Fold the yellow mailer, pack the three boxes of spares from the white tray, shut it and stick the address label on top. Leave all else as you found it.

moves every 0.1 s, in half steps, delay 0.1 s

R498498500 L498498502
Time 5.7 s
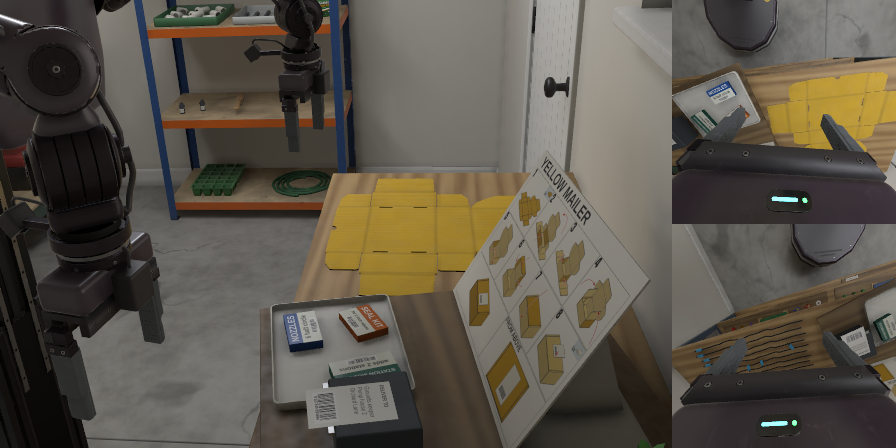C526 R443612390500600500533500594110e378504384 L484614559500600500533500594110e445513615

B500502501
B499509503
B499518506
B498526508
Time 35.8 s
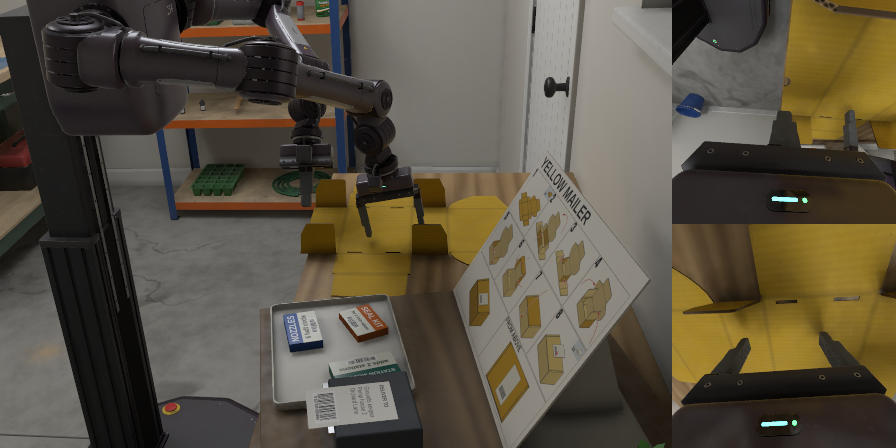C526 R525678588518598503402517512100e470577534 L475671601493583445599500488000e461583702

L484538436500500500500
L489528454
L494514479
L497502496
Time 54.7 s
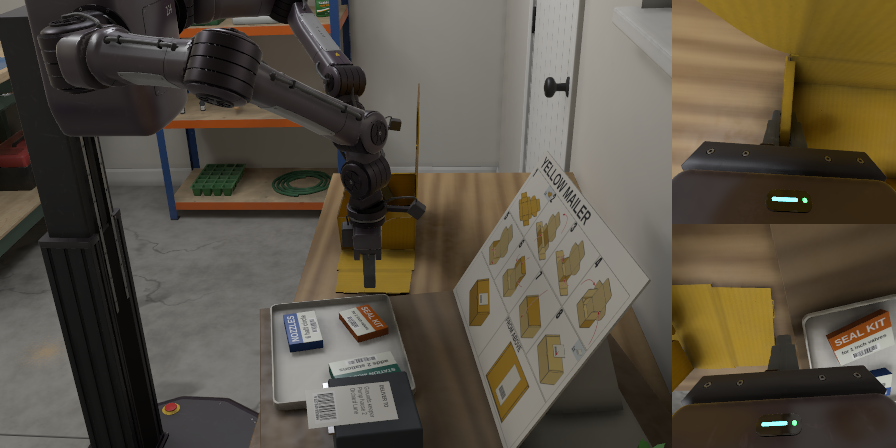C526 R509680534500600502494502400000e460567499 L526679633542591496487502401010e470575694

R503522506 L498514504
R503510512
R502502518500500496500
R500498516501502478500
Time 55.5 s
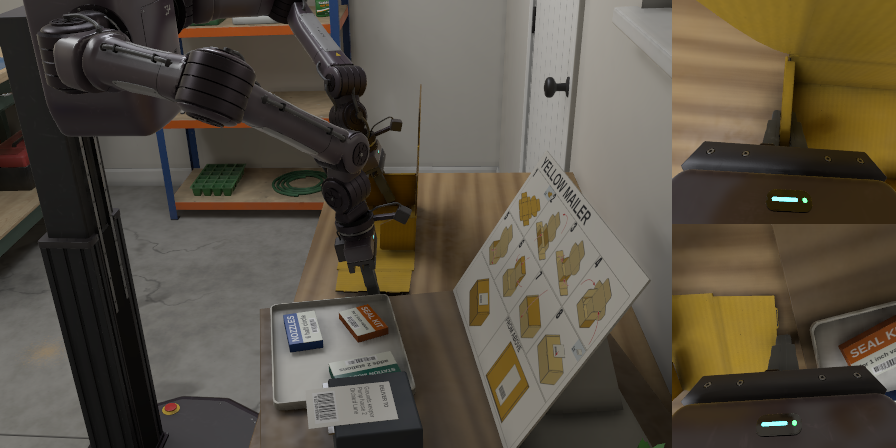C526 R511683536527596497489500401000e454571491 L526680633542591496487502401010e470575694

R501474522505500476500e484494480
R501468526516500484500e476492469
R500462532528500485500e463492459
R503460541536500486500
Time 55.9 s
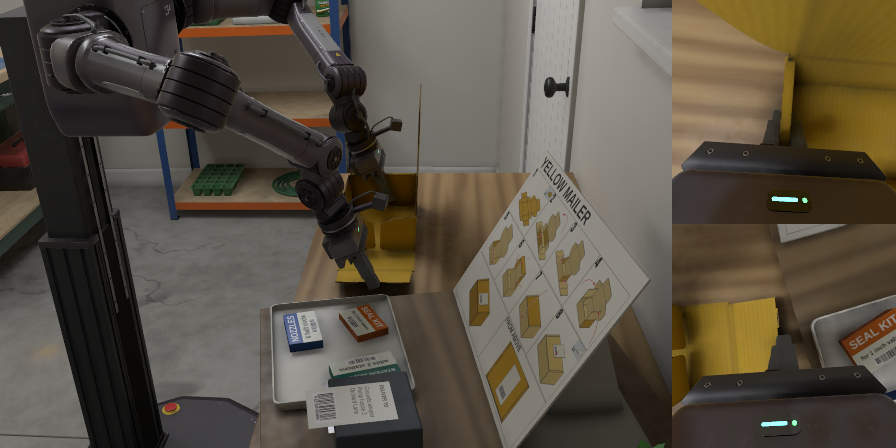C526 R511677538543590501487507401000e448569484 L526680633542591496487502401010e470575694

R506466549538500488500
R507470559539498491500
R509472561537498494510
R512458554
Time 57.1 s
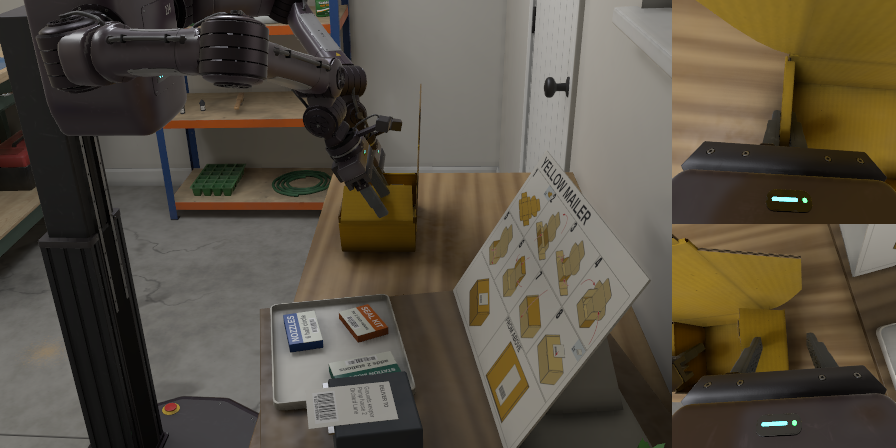C526 R519655575547588501488507401064e466561514 L526680634542591496487502401010e470575694

R503542523494500499497
R499546506
R500542502500500500482
R501540508
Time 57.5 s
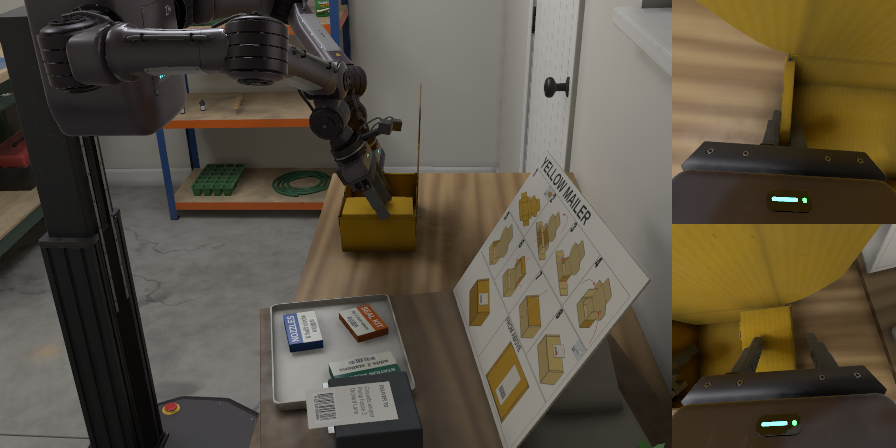C526 R520663580547588496488502401064e468566520 L526680633542591496487502401010e470575694

R501540512498500500474
R499538506
R498536498500500500490
R497532490502500502483
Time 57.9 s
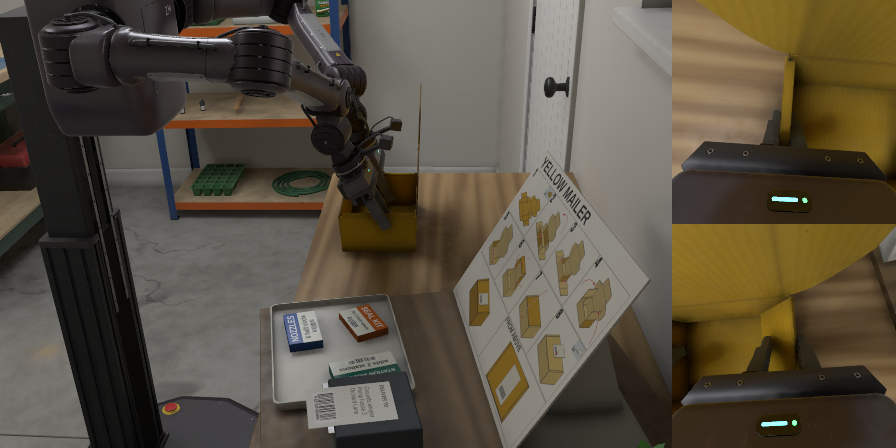C526 R520671581547588495487501401031e469571523 L526680634542591496487502401010e470575694

R497528490502500502490
R497522490502500500490
R497516490500500500490
R497512494500500502492
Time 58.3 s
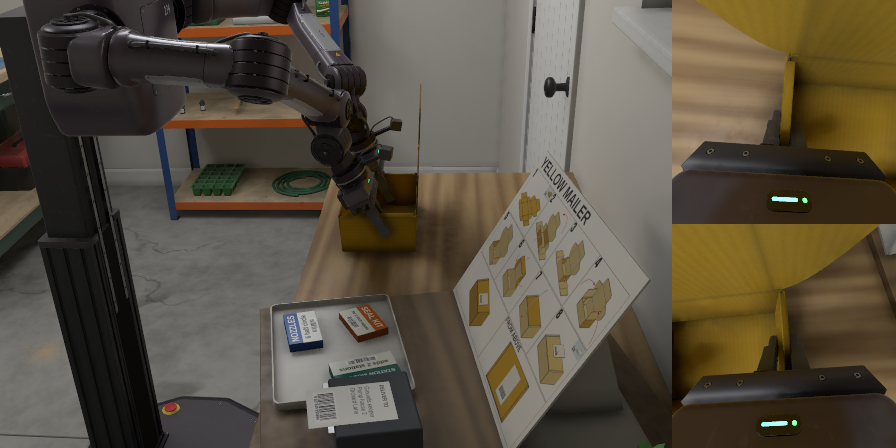C526 R520674579548588495487502401013e469572522 L526680633542591496487502401010e470575694

hold
hold
R498514498
R498522498502500502496
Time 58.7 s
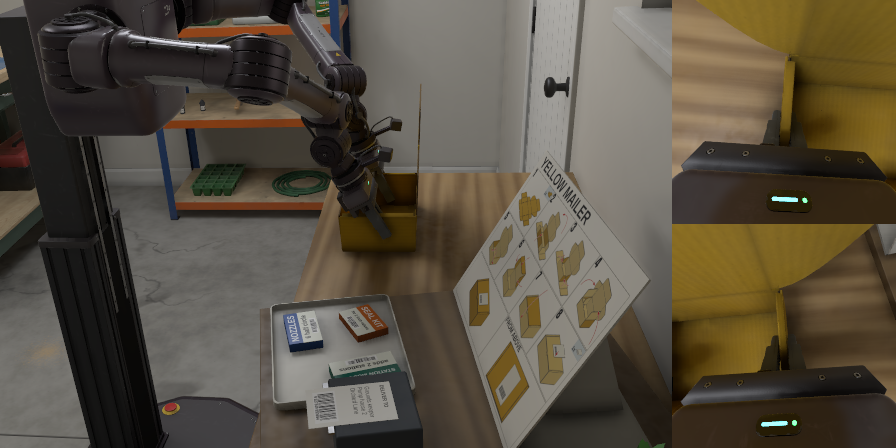C526 R520675579548588495487502401010e468573522 L526680633542591496487502401010e470575694

R498532498502500502504
R496542498 L498524500
R496548498502500504508 L498532498
R496550498 L498534500
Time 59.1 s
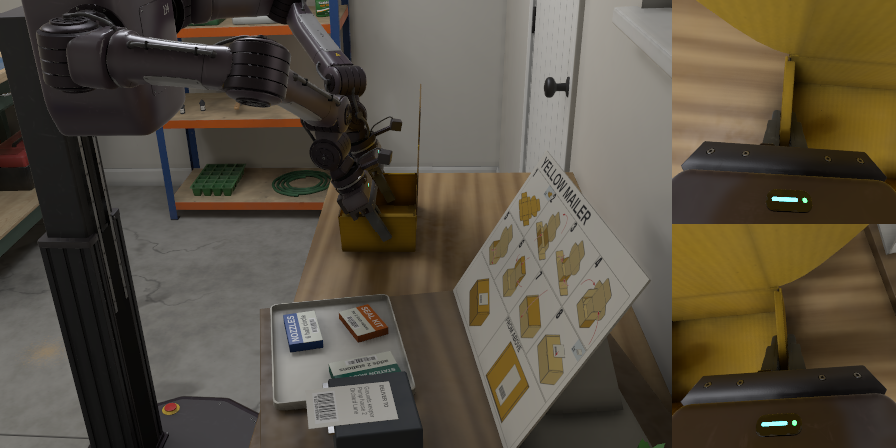C526 R520677579548588495487501401010e468575523 L526680633541591496487501401010e470575693

R502542498
R502538498
hold
hold
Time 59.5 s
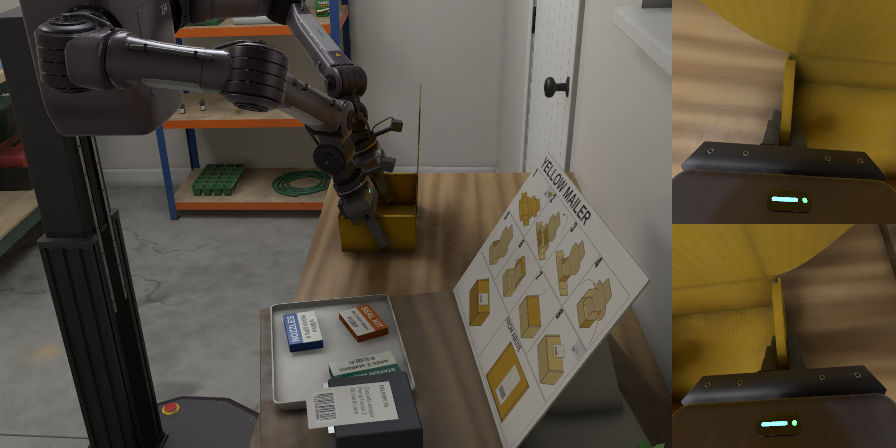C526 R519680579543590495487501401010e468576523 L526680633540591496487501401010e470576693

hold
hold
R506518497 L500514500
R506504497499498488516 L500500500
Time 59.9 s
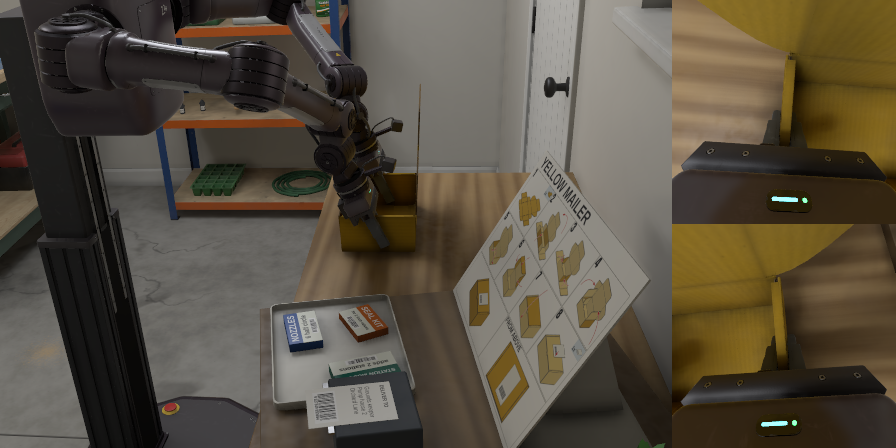C526 R519680579542590496487501401010e468576523 L526680633540592496487501401010e470576693

R506500497 L500496498
hold
R504502497501500490500
R502506496
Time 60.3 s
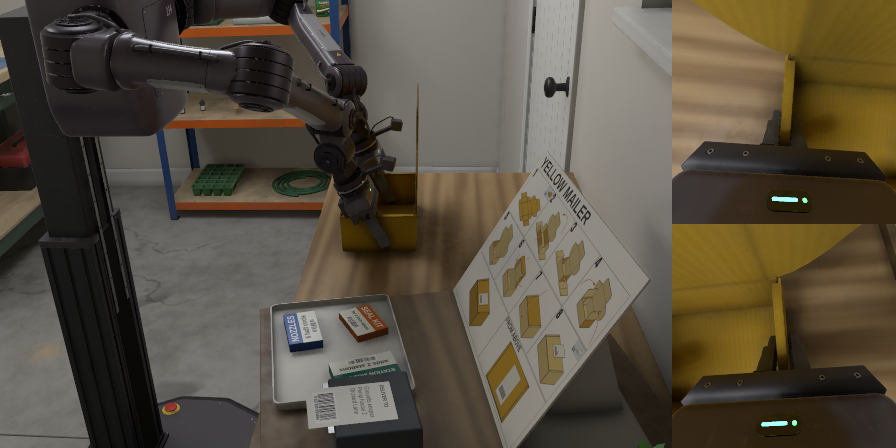C526 R519679579544590496488501401026e468575522 L526679634542591496487502401010e470575694

hold
R502502496
R502474496e502478498
R502438496
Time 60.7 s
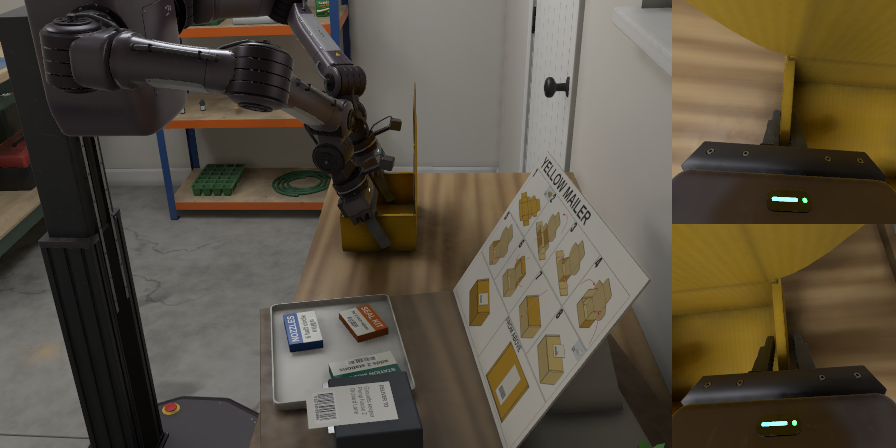C526 R519678579545589496488502401026e468573522 L526679634542591496487502401010e469575694

R497408496 L498502500
R491398489500500500505 L501502494
R488414464499496506500 L508502469
R488440434499492512509 L516502437
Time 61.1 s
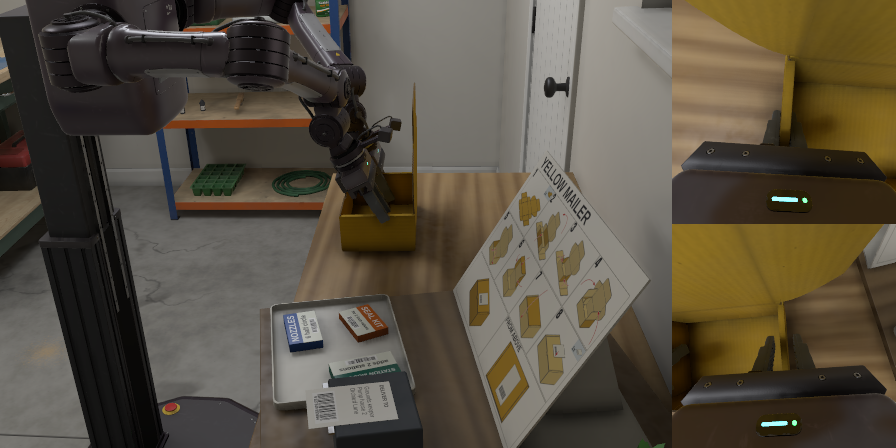C526 R519661578546589496488502401026e468564517 L526679633542591496487502401010e469575694

R489472406498490514500 L520502420
R489496394498490514506 L522502418
R485506391498490516500e458486429 L520502420
R485504393498490516505 L519502426e530510433
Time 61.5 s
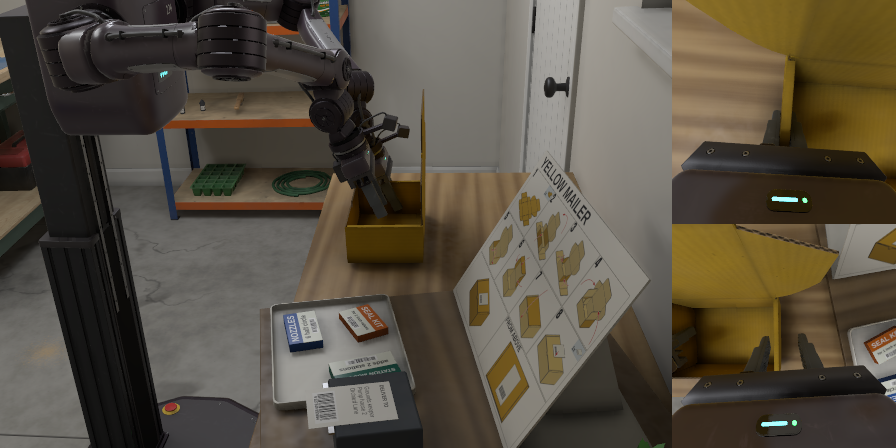C526 R516654557536593498495500400040e458557497 L530679617542591495486502401010e478579680

R484502397498490514500 L515502439
R484504395498492514504 L512502453
R486504396498492516500 L505502474
R487504394498490516505
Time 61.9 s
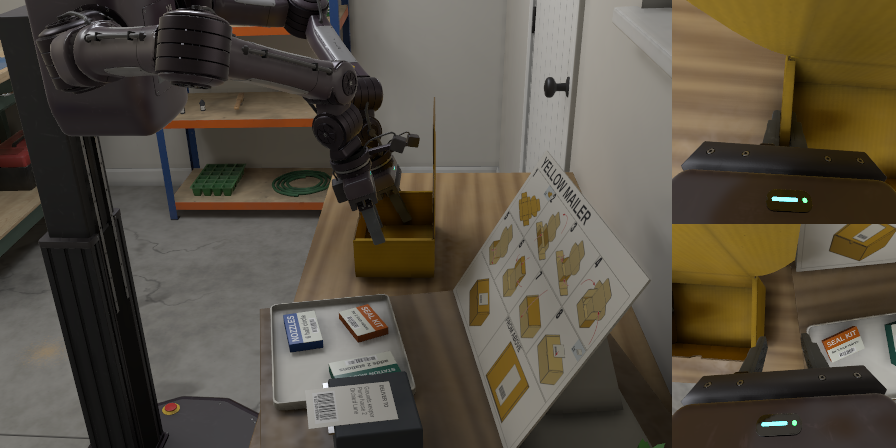C526 R513655537527596499502499400049e450555487 L533679605542591495486502401010e481579671

R484504395498490514500 L502502500
R486504396498490514504
R487502394498490516500e478494483
R486502396498490516505
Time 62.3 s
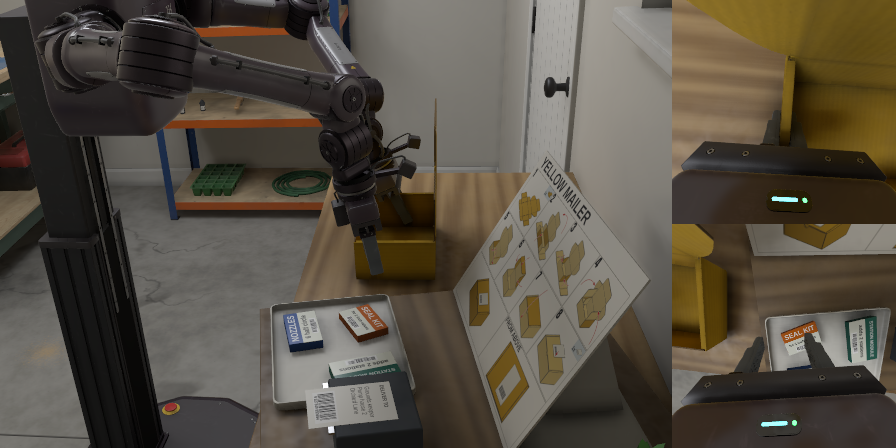C526 R510655510515599501511499401058e439555477 L533679604542591495486501401010e481580670

R486504396498490514500e489510491
R486510396498492514504e495518493
R486524402496492516500e510524503
R487538410496490516503e519532508
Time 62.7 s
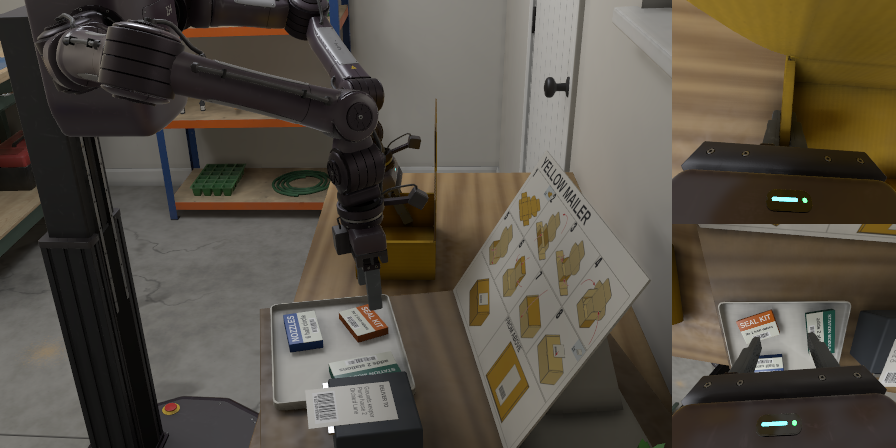C526 R506657487503600500518500402067e437558476 L533679604542591495486501401010e481580670

R488544432499492512500e525532513
R491538455499494508500
R495522477498496504500
hold
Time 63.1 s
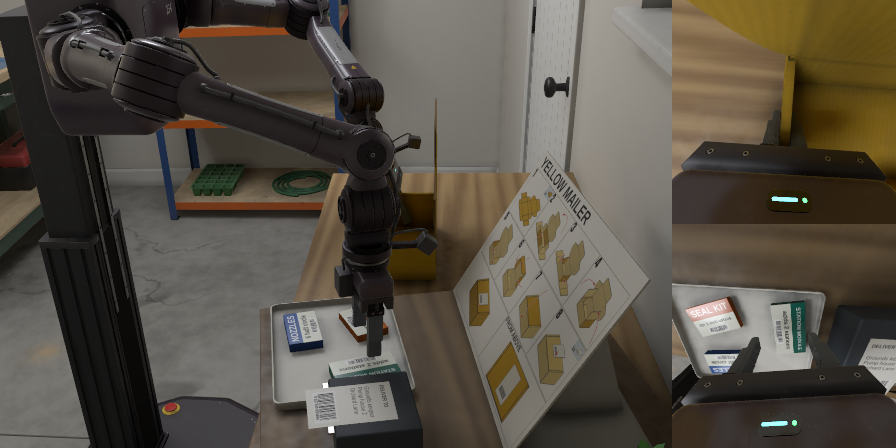C526 R504666473495600500523501403070e441563478 L533679604542591495486501401010e481579670

hold
hold
hold
hold
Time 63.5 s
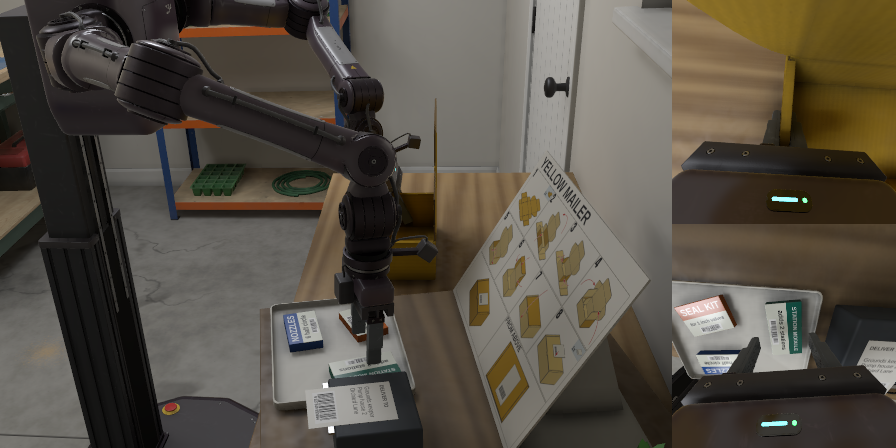C526 R504667472495600499523500403070e441563478 L533679604542591495486501401010e481579670

hold
R498498504
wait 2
R494528503e508526503
R490558503500502500500e509544507
R490560501
